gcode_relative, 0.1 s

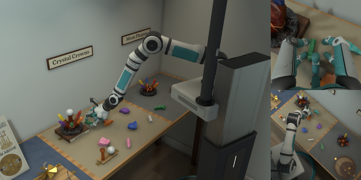R 522 539 825, 47 45 -76, -4 -85 -53, 48, tips 0 -41 147, 38 -12 147, 20 28 146, 12 -17 103, -33 -11 147. Camera -797 1010 1776, 76 -45 -47, -51 -86 1

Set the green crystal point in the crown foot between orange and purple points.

G4 P0
